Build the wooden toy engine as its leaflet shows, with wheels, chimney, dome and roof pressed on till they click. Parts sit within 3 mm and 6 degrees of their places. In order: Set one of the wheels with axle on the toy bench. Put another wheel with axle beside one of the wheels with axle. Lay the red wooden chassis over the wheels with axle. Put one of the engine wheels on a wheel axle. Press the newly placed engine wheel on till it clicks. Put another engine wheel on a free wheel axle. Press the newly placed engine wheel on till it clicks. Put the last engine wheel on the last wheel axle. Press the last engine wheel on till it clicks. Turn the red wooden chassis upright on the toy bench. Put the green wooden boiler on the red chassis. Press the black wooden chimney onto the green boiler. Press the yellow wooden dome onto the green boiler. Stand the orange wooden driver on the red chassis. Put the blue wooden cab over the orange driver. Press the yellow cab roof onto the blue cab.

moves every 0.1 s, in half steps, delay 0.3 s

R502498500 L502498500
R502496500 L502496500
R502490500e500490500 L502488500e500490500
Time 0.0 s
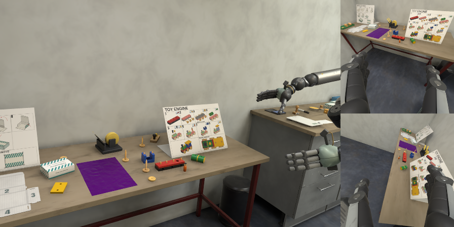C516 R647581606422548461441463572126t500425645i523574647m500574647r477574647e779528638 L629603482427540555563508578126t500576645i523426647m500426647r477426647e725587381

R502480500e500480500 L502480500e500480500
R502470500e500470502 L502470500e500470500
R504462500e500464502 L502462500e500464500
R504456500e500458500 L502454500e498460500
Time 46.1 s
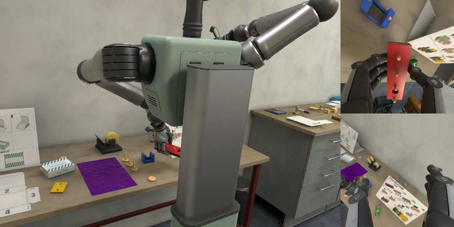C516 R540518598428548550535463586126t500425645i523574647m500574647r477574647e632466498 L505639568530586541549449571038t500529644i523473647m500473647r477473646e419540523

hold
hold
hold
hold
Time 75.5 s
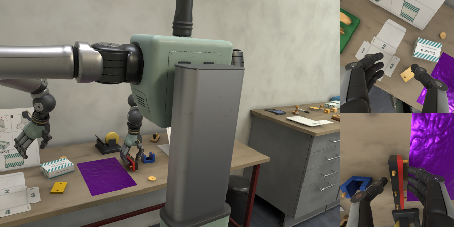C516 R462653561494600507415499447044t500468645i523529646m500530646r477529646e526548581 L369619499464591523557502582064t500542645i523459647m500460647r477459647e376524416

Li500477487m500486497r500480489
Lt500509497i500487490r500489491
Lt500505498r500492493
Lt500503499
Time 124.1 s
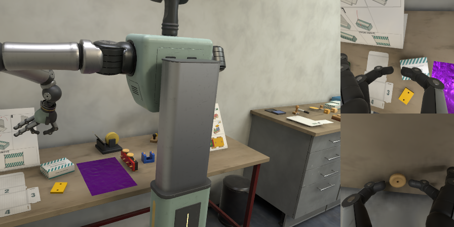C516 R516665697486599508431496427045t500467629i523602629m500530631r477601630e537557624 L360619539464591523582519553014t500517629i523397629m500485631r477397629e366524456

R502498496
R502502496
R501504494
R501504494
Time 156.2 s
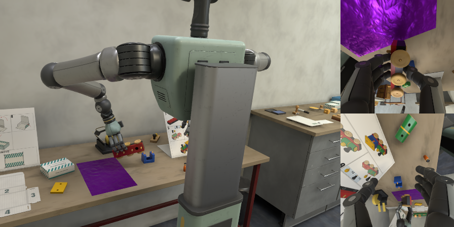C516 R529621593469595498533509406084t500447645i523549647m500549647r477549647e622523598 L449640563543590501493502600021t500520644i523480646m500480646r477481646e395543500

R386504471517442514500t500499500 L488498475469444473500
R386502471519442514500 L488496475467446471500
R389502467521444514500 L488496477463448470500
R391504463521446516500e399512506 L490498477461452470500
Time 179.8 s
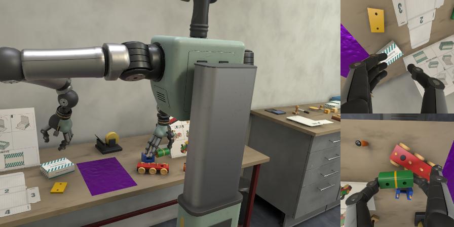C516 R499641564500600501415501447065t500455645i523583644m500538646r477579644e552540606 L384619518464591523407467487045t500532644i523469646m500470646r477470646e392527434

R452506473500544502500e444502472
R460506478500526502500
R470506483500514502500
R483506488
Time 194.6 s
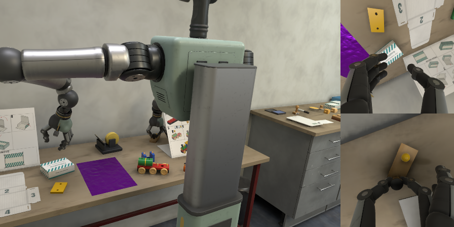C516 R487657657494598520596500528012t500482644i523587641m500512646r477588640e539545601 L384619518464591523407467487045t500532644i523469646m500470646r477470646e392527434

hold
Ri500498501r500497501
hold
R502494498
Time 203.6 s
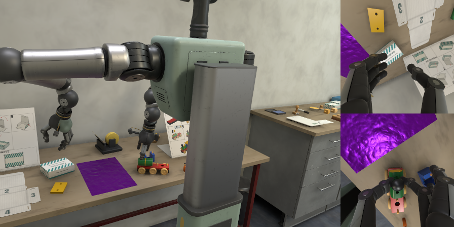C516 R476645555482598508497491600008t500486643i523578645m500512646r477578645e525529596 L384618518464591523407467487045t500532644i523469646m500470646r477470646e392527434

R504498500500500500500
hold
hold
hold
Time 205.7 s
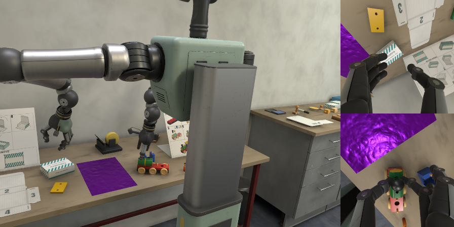C516 R476645555482598508497491600014t500482643i523578645m500515646r477578645e525529596 L384619518464591523407467487045t500532644i523469646m500470646r477470646e392527434

Rt500498501i500513491r500513491
Ri500510492r500508493
Rr500505496
Rr500502498
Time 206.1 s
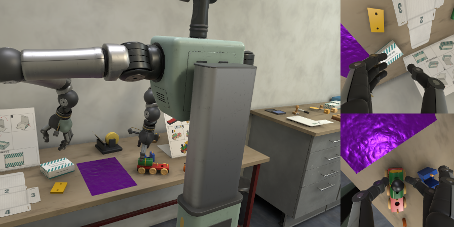C516 R476645555482598508497491600036t500472644i523594636m500526646r477596635e525529596 L384619518464591523407467487045t500532644i523469646m500470646r477470646e392527434

Rr500504497
hold
Rr500502498
R504496500
R506492501
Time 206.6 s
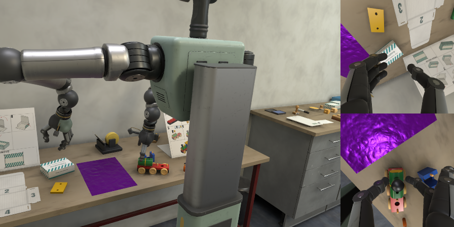C516 R476645555482598508497491600036t500472645i523598633m500526646r477601631e525529596 L384619518464591523407467487045t500532644i523469646m500470646r477470646e392527434

R504480500
R500466502i500505496
R491448507i500504496m500499500
R485432513500502498500
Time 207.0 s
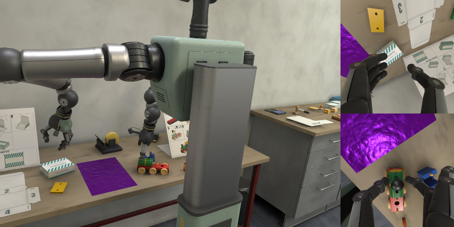C516 R476644555482598508497491600036t500472645i523598633m500526646r477603629e525528596 L384619518464591523407467487045t500532644i523469646m500470646r477470646e392527434

R475420526500510498500i500504496
R470414543500518500500i500502498
R470418563502526502500
R476426580504534504500
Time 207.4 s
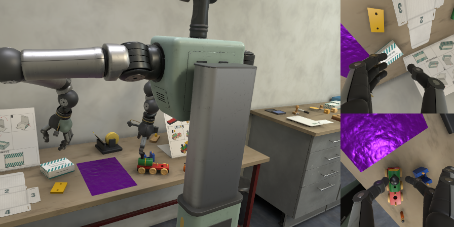C516 R474634557482598508498491600036t500472645i523599633m500526646r477603629e526521597 L384619518464591523407467487045t500532644i523469646m500470646r477470646e392527434

R483438593505538507500i500502498
R488452603507540509500
R495462610507542511500
R501472613507544511500
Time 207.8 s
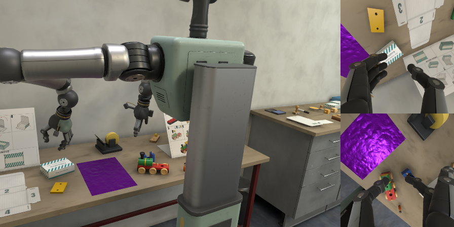C516 R467616570482598513517490598035t500472645i523597634m500525646r477603629e531509599 L384619518464591523407467487045t500532644i523469646m500470646r477470646e392527434

R507482613507542509500
R511490616505540509500
R515498616503540506500
R517506614503542506500
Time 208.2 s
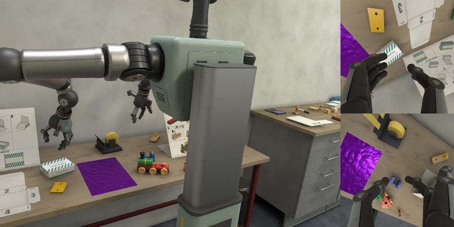C516 R465607594481595523548488587035t500472645i523596635m500525646r477603629e539505602 L384618518464591523407467487045t500532644i523469646m500470646r477470646e392527434

R521512615505542507500
R525518613504542504500
R529528609502540504500
R532536606502540504500
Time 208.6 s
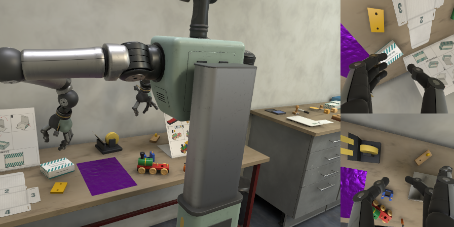C516 R467607620485594531573489567035t500472645i523596635m500525646r477603629e544507605 L384618518464591523407467487045t500532644i523469646m500470646r477470646e392527434

R534546600503540506500
R537554592505540509500
R542564579505538509500
R547574569507534509500
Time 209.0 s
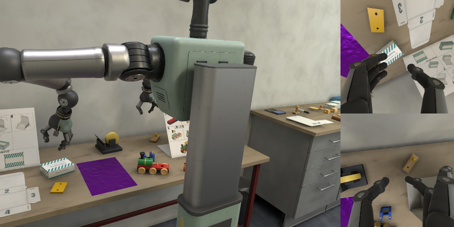C516 R473613645493593535591491541035t500472645i523596635m500525646r477603629e543515605 L384619518464591523407467487045t500532644i523469646m500470646r477470646e392527434

R549578553507528509500
R545574537505522507500
R536562522504512504500
R527548509504504502500
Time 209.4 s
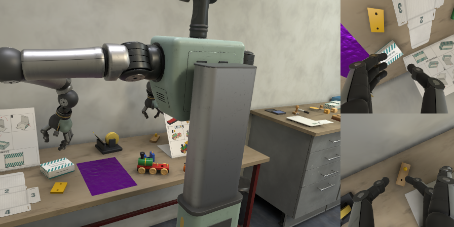C516 R481628664499592539599496513035t500472645i523596635m500525646r477603629e541528605 L384619518464591523407467487045t500532644i523469646m500470646r477470646e392527434

R520530502
R510516499
R506508499
R504502498
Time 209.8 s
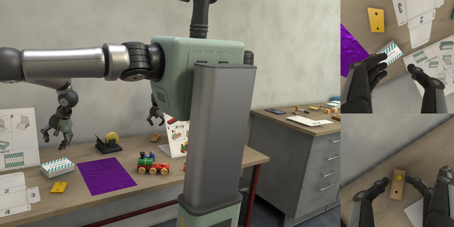C516 R489642670500591542600499502035t500472645i523596635m500525646r477603629e542538604 L384618518464591523407467487045t500532644i523469646m500470646r477470646e392527434

hold
hold
hold
R502502498
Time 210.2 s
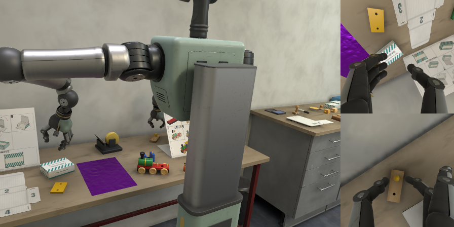C516 R490645670500591542600499502035t500472645i523596635m500525646r477603629e543540604 L384619518464591523407467487045t500532644i523469646m500470646r477470646e392527434

R502508496
R501518494500500502500
R500528496t500501500i500507494m500499500
R502536496t500504499m500496499r500499501
R500538496t500501500m500499500r500499500
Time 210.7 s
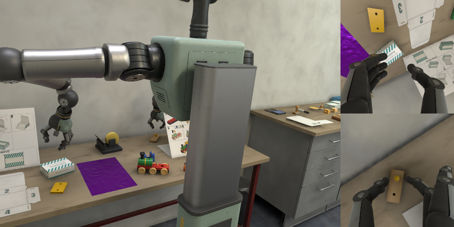C516 R490646670500591542600499502035t500472645i523596635m500525646r477603629e542541603 L384619518464591523407467487045t500532644i523469646m500470646r477470646e392527434

R500532496t500503499m500497499r500499501
R502522496t500499500i500503497m500501501r500501500
R504514496i500503497
R504506496t500499501
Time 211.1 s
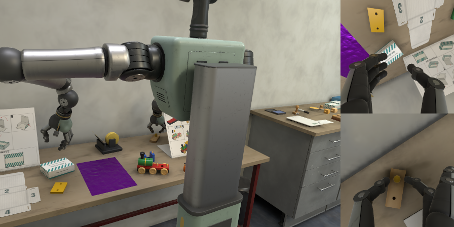C516 R489654670499591542600500502031t500474645i523600631m500523646r477602630e539547600 L384619518464591523407467487045t500532644i523469646m500470646r477470646e392527434

hold
Rr500501499
Rt500502500i500502498m500498500r500501499
R502498498t500505500m500494500
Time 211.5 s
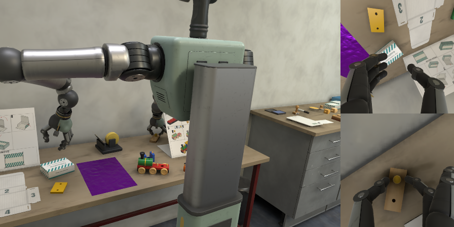C516 R489657669499591542600500502033t500474645i523600631m500524647r477602630e537550598 L384618518464591523407467487045t500532644i523469646m500470646r477470646e392527434

Rt500508500m500491500
R504498496500500502500t500511500i500503497m500489500
Rt500508500m500494500
Rt500506500m500494500
R502498498t500502499m500496498
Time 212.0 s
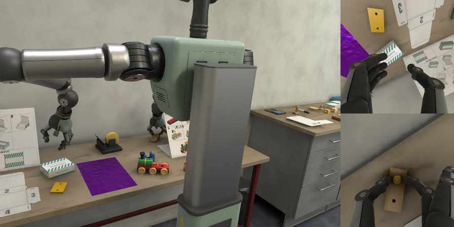C516 R489657670499591542600500502024t500477645i523599632m500519647r477601631e537550598 L384619518464591523407467487045t500532644i523469646m500470646r477470646e392527434

Rt500505498i500502498m500490496r500499500
Rt500508496i500498501m500486493r500496503
Rt500509496i500495504m500486494r500494505
Rt500509496i500495504r500495504
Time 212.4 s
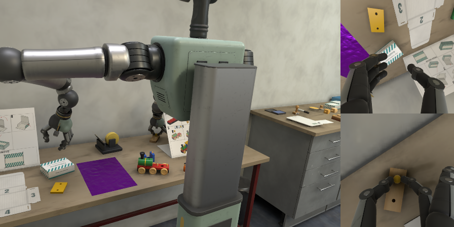C516 R489657669499591542600501502014t500483646i523599632m500515648r477601631e538550598 L384618518464591523407467487045t500532644i523469646m500470646r477470646e392527434

Ri500496503r500496503
hold
Ri500498502r500497502
hold
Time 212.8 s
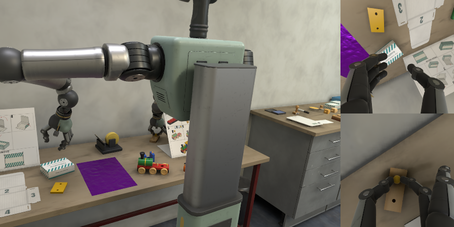C516 R489657669499591542600501502012t500484645i523592638m500513646r477593637e538550598 L384619518464591523407467487045t500532644i523469646m500470646r477470646e392527434

Rt500507498m500490497
Rt500502499i500501499m500496499r500501499
R504498498t500499500i500502498m500500499r500502499
R504502498i500503498m500500499
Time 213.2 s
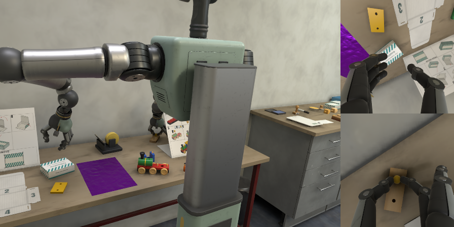C516 R489657669499591542600501502012t500484645i523589640m500513646r477589640e538550598 L384619518464591523407467487045t500532644i523469646m500470646r477470646e392527434

R504506498t500502499i500516488m500497499r500512490
Rt500505498i500515489m500492498r500509492
Rt500508497i500507495m500487496r500503497
Rt500509497i500497503m500486495r500494505
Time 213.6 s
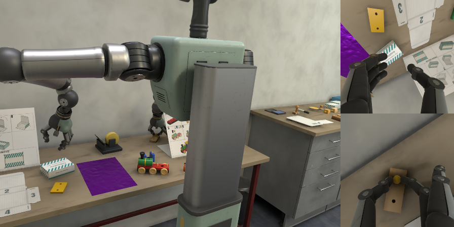C516 R490658670499591542600501502015t500482645i523588641m500515646r477592638e538550598 L384618518464591523407467487045t500532644i523469646m500470646r477470646e392527434

Ri500493505r500494505
Ri500493505r500493505
Ri500495503r500493504
Rr500493504
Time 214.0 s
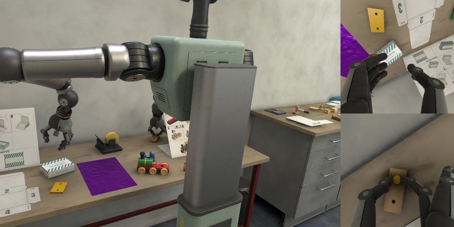C516 R490658670499591542600501502013t500483645i523597634m500514646r477595635e537551598 L384619518464591523407467487045t500532644i523469646m500470646r477470646e392527434

Rr500493504
Ri500503498r500493504
R502494496r500493504
R502484496
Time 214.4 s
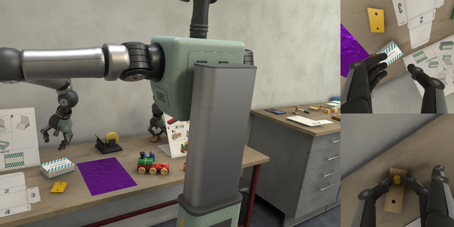C516 R490658670499591542600501502013t500483645i523585642m500514646r477587640e537551598 L384619518464591523407467487045t500532644i523469646m500470646r477470646e392527434

R504460498
R504436496
R505410492500496498500e537440532
R505390488498490498500
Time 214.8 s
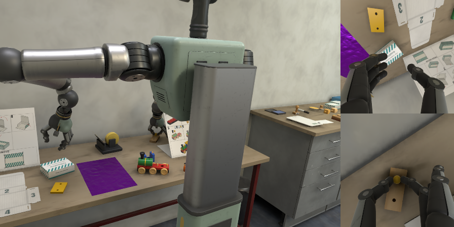C516 R489656669498591542600501502013t500483645i523585642m500514646r477580645e538550599 L384619518464591523407467487045t500532644i523469646m500470646r477470646e392527434

R504380482496484498500
R503378472496478500500
R502380460498472500500
R503386450502470502500
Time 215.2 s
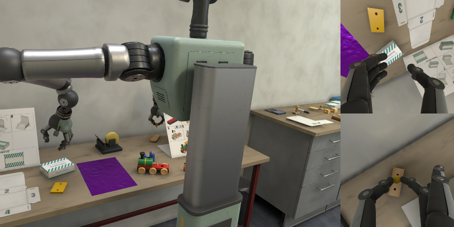C516 R490635668497591542600500507013t500483645i523586642m500514646r477579645e548535606 L384619518464591523407467487045t500532644i523469646m500470646r477470646e392527434

R502392436508468505500
R502406422511468507500
R499418407513468507500
R500432398511468507500
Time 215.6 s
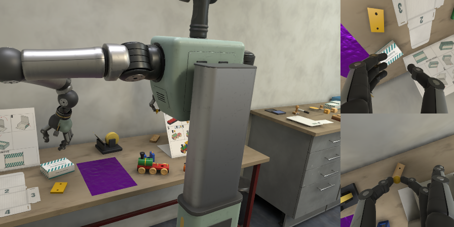C516 R489609658487590541596501528013t500483645i523586642m500514646r477579645e562517611 L384619518464591523407467487045t500532644i523469646m500470646r477470646e392527434

R499450387508468505500e537468494
R498466383504470502500e519472494
R496484379502470502500e506484497
R496498377500468500500e496496500
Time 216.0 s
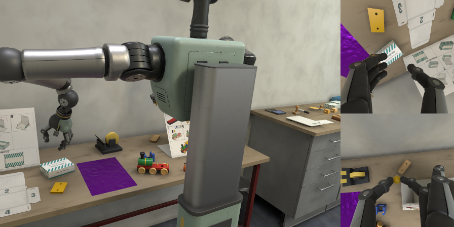C516 R489592637472585545586502551013t500483645i523586642m500514646r477579645e577506610 L384618518464591523407467487045t500532644i523469646m500470646r477470646e392527434

R498512379498468498500e482500500
R498524379496468496500e466502501
R498536383495468493500
R498546383493468491500
